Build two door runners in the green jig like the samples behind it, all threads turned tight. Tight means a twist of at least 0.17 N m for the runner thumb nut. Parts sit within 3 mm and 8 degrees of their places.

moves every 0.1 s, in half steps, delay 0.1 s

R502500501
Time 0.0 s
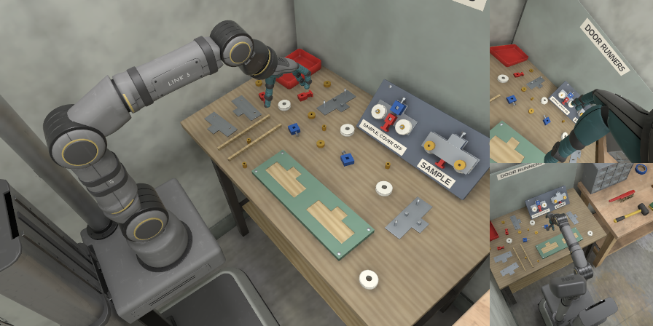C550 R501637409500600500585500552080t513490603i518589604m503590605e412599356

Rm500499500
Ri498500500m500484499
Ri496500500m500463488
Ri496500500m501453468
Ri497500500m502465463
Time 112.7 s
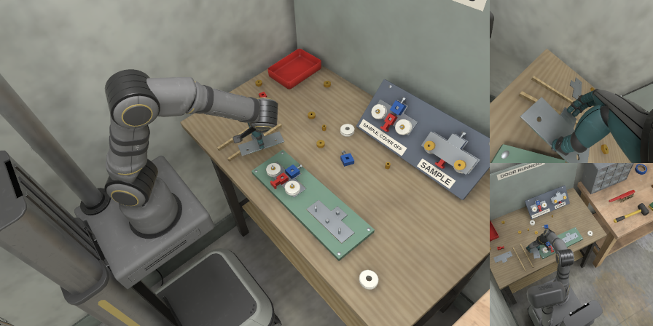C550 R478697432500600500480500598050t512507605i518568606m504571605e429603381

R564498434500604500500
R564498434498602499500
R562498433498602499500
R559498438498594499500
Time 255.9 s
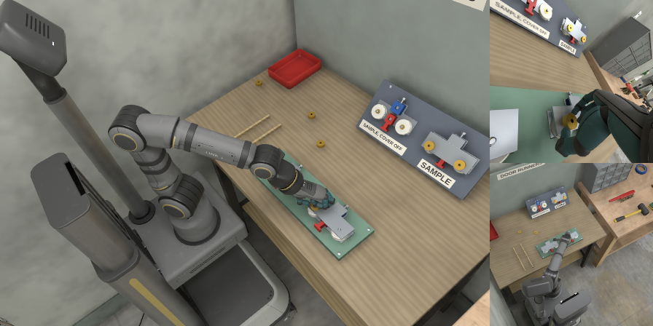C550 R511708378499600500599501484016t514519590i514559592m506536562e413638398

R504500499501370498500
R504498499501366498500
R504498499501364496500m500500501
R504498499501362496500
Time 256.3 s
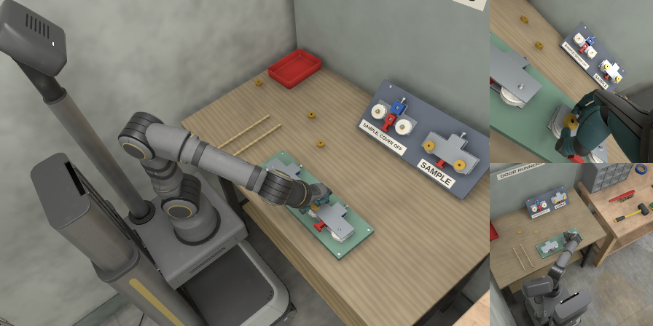C550 R511708378498600500584501554016t514519590i514559592m506537562e421637390

R504500501501372496500
R502500501501392498500
R499500502500422500500
R499500502500456500500
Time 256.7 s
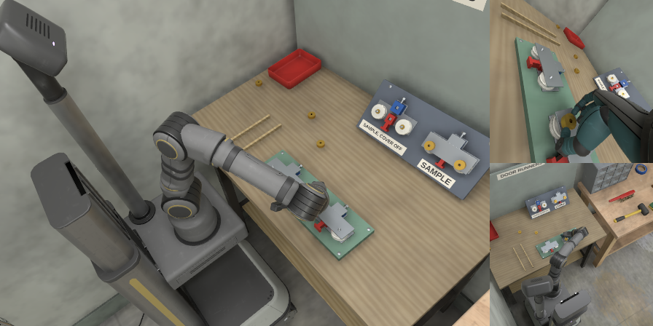C550 R512708378500600500530500595016t514519590i514559592m506537563e440640389

R499500502502480501500
hold
hold
hold
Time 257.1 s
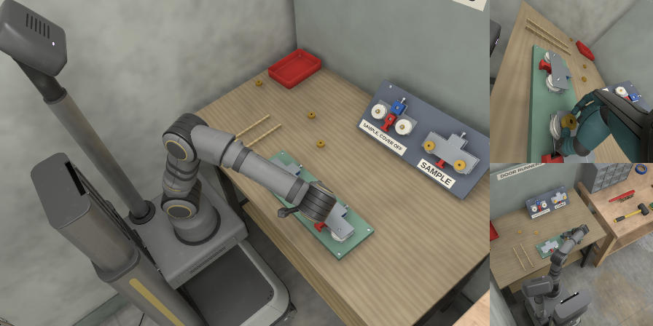C550 R512708378500600500516500599016t514519590i514559592m506537563e445642389

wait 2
Rt500505500i500495500
R500500500498502499500
R502500501498512499500i500495500
R502500501498526499500t500502499i501496498
R502502501500554500500t501511495i502488493m500500498
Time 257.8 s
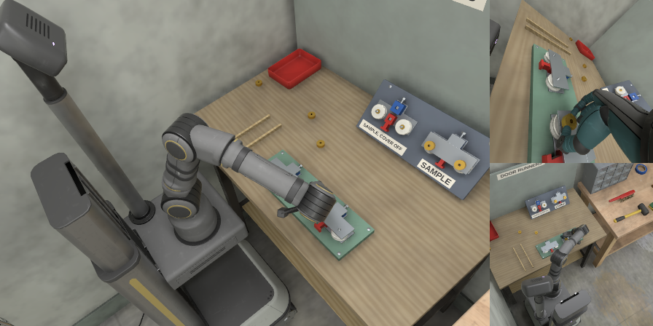C550 R512708378500600500518500598011t514522591i514556592m506537563e444642389

R501502498500582500500t502520490i504481488m500500497
R500502500500600500500t503523488i504480487
R500502500500610500500t504524487i505478487m500500497
R500504500502612501500m500500497
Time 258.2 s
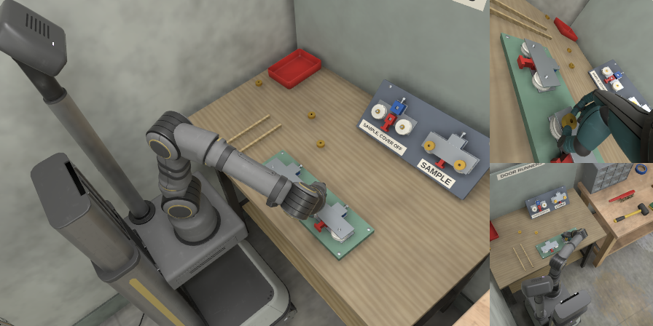C550 R512708378500600499554501584010t513523590i515555591m506537560e434639389

R500504500502612501500
R500504500500612500500m500500497e420500516
R500504500500612500500
R500504500500612500500
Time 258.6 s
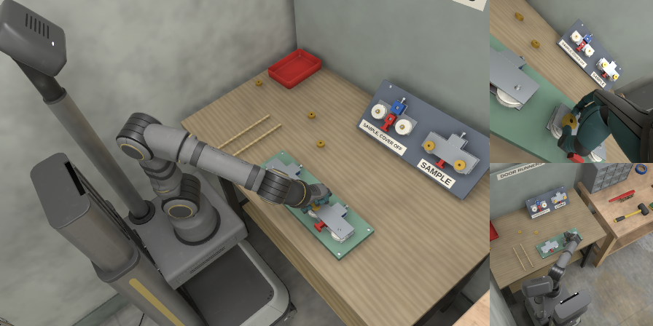C550 R512708378499600500594501535009t514524591i515555591m506537557e418638390

R502504501501612498500m500500498
R502504501499612497500
R502504501498608499500
R502504501498594499500i505478486m500501499
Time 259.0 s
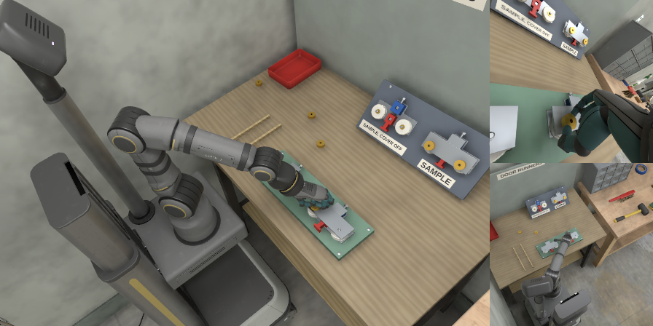C550 R511708378499600501596501472009t513524591i515555591m506537554e413638397

R503504499498574499500
R501504498498546499500
R501504498500524500500
Rt507522487i504479487m500500499
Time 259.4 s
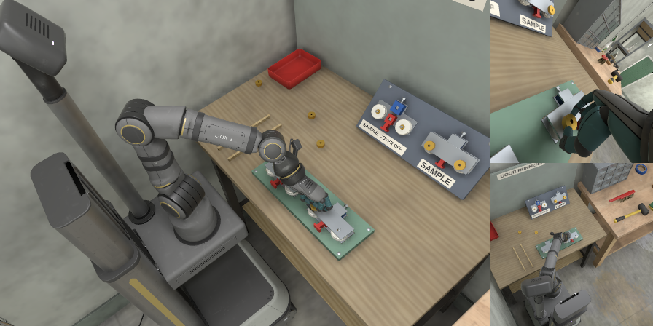C550 R512708378500600500574500433009t511524591i515555591m506538553e416638402

hold
hold
Rt507521488i503480488
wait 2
R500504500499524502500
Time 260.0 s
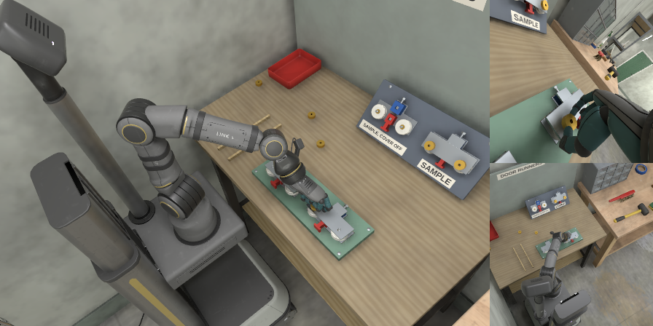C550 R512708378501600500572500430009t511524591i516554591m506538552e416638402

R500504500499548502500
R500504500501566503500t507520488i502481489
R500504500501574503500
R500504500499576502500
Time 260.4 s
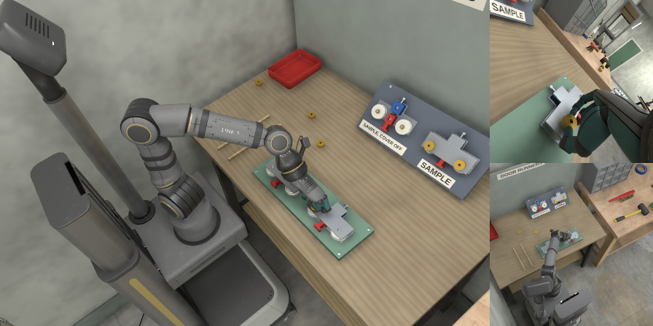C550 R512708378501600500557500418009t511524591i516555591m506538552e419638401

R500504500499572502500
R500504500499554502500
Rt509520488
hold
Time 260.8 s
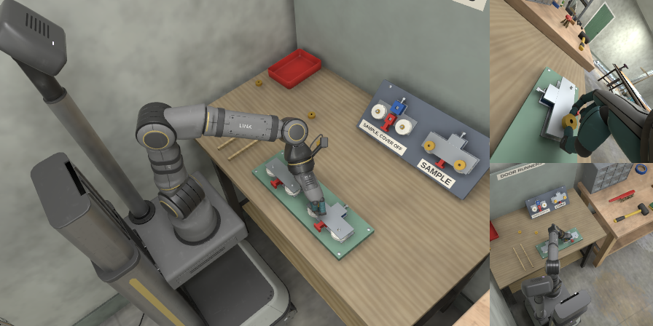C550 R512708378501600500521500402009t510524591i517555591m506538552e428638396

hold
hold
R502500501500500500500
hold
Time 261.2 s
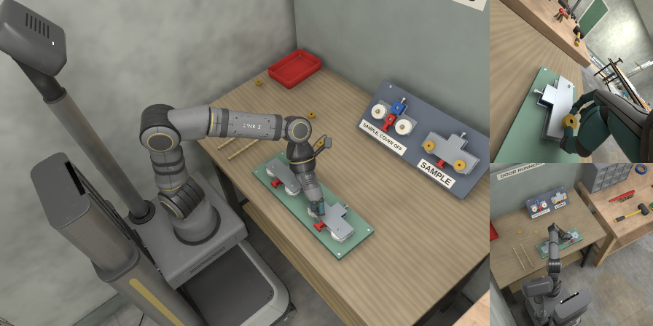C550 R512708378501600500517500401009t511524591i517555591m506538552e430638395

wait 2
Rt509518490i501484491
Rt504508497i500493497
Rt500499500i500500501
Ri500501500
